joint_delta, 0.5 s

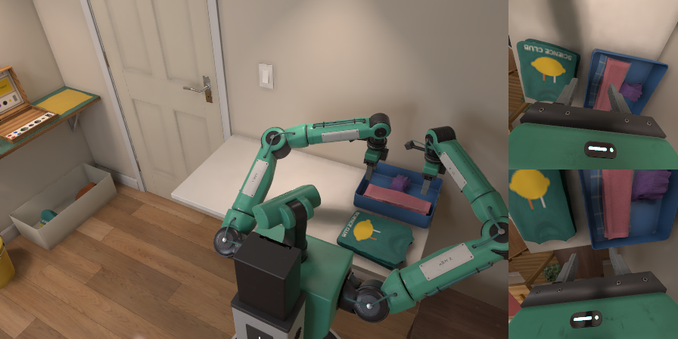R joints 141 45 -115 91 -56 103 -49, 546 -297 981, -1 0 -100, 100 1 -1, 60. L joints 124 1 -91 68 121 -102 -20, 545 -98 979, 2 1 -100, 100 -1 2, 60. Torso joints 319. Base. Camera -667 -319 1952, 66 41 -63, 48 -87 -5

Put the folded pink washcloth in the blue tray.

R507498491502506495499500 L501502501503501500502500 B500500500
